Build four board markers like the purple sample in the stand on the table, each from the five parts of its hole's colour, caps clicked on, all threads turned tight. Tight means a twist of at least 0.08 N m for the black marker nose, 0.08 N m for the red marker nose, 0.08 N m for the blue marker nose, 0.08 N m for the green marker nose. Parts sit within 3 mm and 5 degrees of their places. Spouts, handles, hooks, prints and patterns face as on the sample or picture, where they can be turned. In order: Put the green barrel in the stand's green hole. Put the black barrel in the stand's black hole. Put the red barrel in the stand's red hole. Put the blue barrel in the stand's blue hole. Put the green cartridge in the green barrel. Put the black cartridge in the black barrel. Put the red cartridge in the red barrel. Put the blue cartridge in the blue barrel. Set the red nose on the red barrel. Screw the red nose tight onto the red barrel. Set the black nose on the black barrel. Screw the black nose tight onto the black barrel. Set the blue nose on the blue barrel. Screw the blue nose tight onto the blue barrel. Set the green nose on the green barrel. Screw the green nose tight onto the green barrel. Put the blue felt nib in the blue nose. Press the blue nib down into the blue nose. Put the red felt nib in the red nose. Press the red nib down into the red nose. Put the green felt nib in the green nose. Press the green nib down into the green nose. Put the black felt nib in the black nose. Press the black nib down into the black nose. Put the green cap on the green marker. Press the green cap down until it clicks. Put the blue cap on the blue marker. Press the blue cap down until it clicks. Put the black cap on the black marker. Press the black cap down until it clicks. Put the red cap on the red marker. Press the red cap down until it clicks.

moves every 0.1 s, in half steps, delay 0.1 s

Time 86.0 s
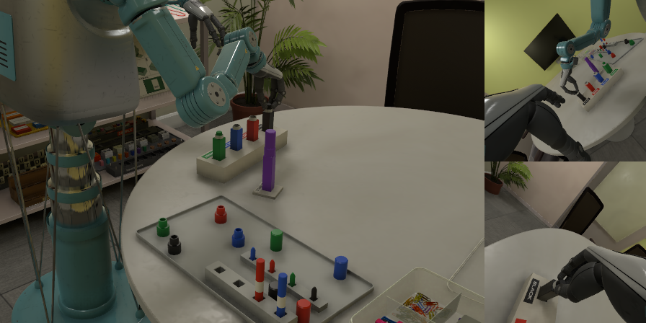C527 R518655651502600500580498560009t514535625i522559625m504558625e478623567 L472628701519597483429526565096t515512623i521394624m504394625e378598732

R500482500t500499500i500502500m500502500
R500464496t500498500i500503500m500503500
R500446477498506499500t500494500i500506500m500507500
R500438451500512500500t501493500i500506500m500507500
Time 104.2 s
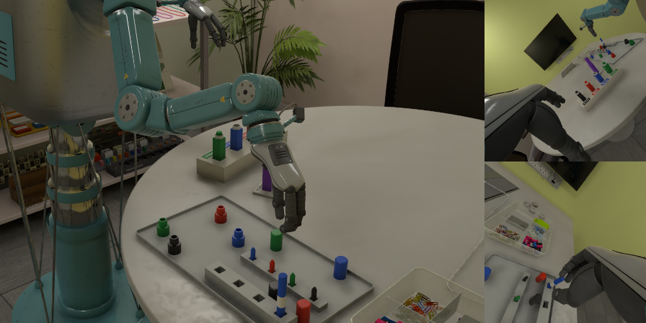C527 R519643470500600501534501406025t516527625i521567625m504567625e453614533 L472628701519597483429526565096t515512623i521394624m504394625e378598732

R501544426497510501500
R500542458497506501500
R500536484
R501524498
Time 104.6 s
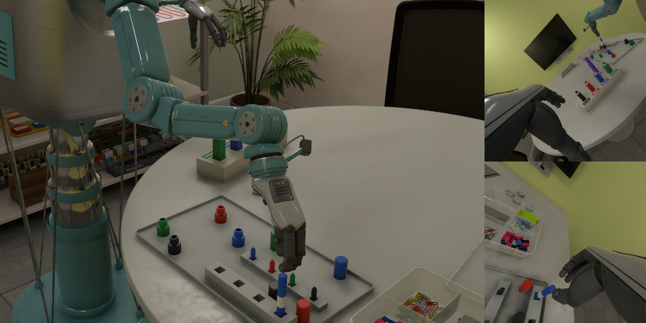C527 R519652460500600501529501404025t516527625i521567625m504567625e457610531 L472628701519597483429526565096t515512623i521394624m504394625e378598732

hold
hold
R500502500
hold
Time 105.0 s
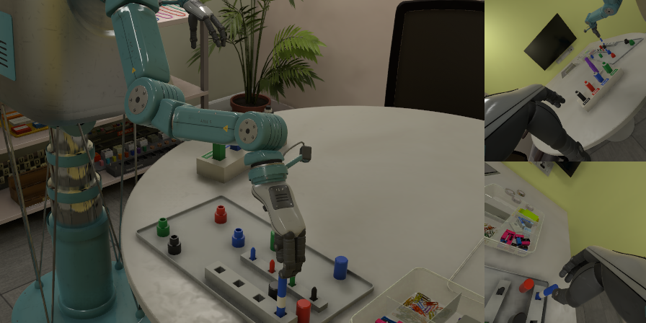C527 R519652460500600500529500404025t516527625i521567625m504567625e457611531 L472628701519597483429526565096t515512623i521394624m504394625e378598732

hold
hold
R499512502
R499522502
R499528502
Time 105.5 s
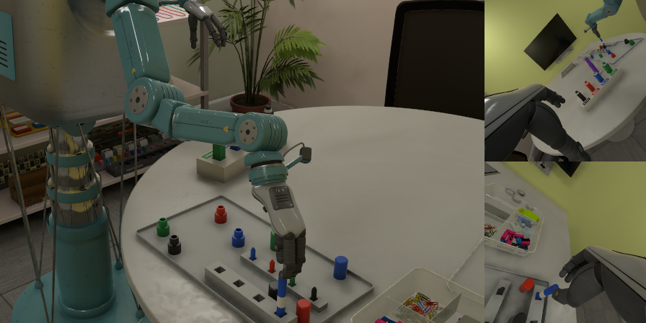C527 R519654460500600500529500404025t516527625i521567625m504567625e457611532 L472628701519597483429526565096t515512623i521394624m504394625e378598732

R502524501
R502516501
hold
R500500500
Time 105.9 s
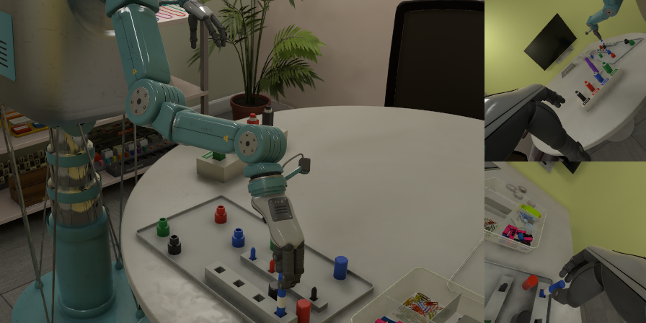C527 R519658460500600500529500404025t516527625i521567625m504567625e457612532 L472628701519597483429526565096t515512623i521394624m504394625e378598732

hold
Rt500504500i500497500m500497500
Rt500506500i500495500m500495500
Ri500495500
Rt499505500i500495500m500495500
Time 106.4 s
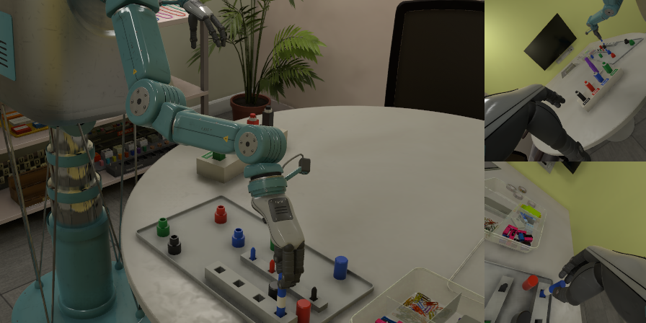C527 R519658460500600500529500404016t516532625i521563625m504562625e457612532 L472628701519597483429526565096t515512623i521394624m504394625e378598732

Rt499505500i500495500m500495500
Rt500505500i500494500m500495500
Rt500501500i500494500m500497500
Rt500503499i500498499m500499499
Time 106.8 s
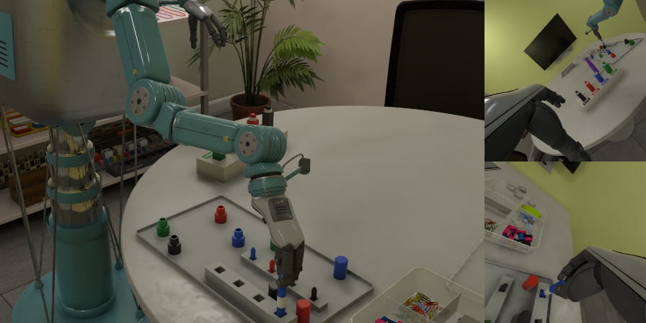C527 R519658460500600500529500404009t515534625i521557626m504558626e457612532 L472628701519597483429526565096t515512623i521394624m504394625e378598732

Rt501508497i500497498m501499499
Rt501512496i500496498m501498499
R500496500t501509497
R500482500t500507498
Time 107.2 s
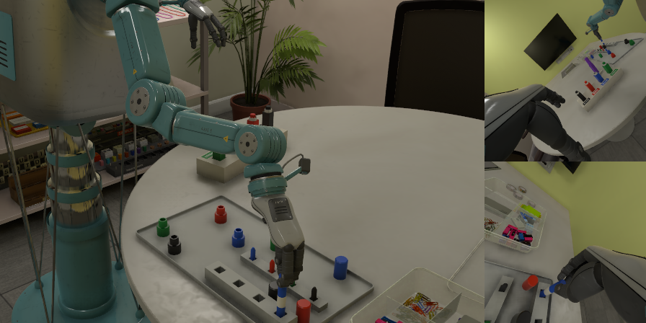C527 R519658460500600500529500404007t515536624i521558626m504559626e457612532 L472628701519597483429526565096t515512623i521394624m504394625e378598732

R500464504500498500500
R496446521500490500500e474502493
R493434545500478500500
R489440580501464498500
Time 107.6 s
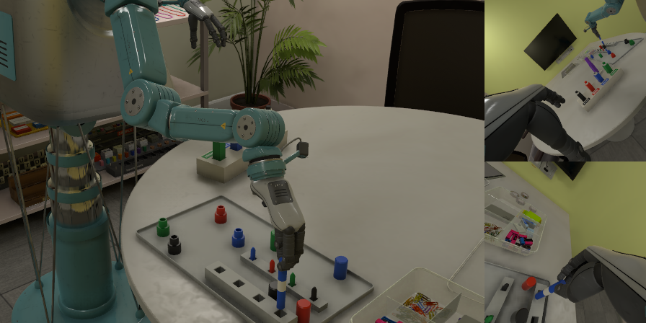C527 R518647465500600500537500407008t515536624i521558625m504559626e452613531 L472628701519597483429526565096t515512623i521394624m504394625e378598732

R483454609501450498500t501509497i499495498m500496498
R480466624502440501500t501510497i499494498
R480472624502436501500
R481478620502432501500m500496498
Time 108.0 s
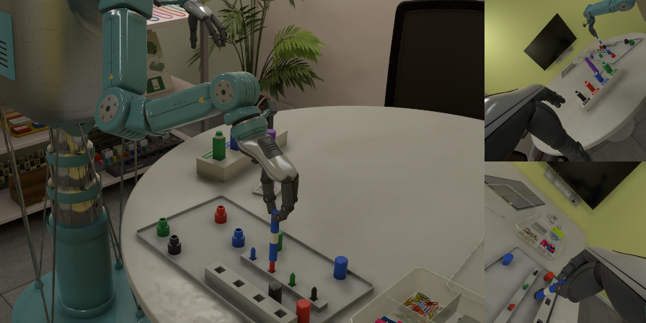C527 R515639489501600499571499429007t515536624i521558625m504559625e437619536 L472628701519597483429526565096t515512623i521394624m504394625e378598732

R483482616502432501500
R483484612503432499500
R485486608503430499500
R486488604502430501500
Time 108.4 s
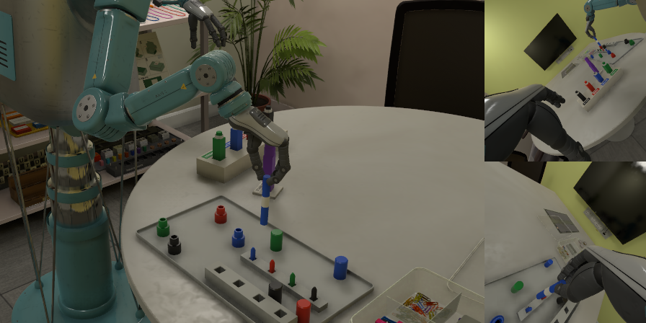C527 R511635513501600500596499472007t515536624i521558625m504558625e427620538 L472628701519597483429526565096t515512623i521394624m504394625e378598732

R486488604502430501500
R484488603503430499500
R485490601503430499500
R485492601502430501500
